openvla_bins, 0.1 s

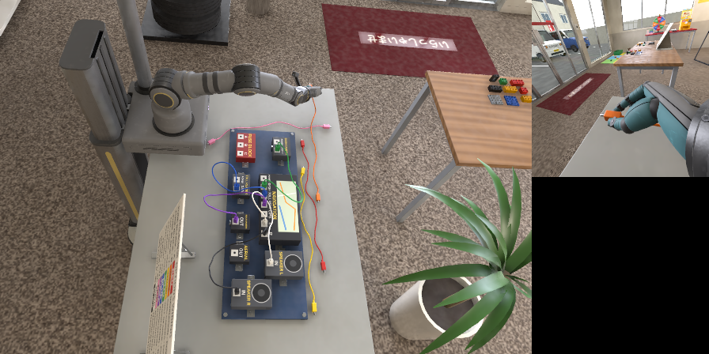R 197 -386 1561, -8 -36 93, 99 5 10, 3, tips 13 27 105, 15 48 106, 6 37 53. Base. Camera 1184, 11 -51 -85

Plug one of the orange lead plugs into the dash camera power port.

128 123 118 126 129 125 0 128 128 128 128 128 128 128 128 128 128 128 128
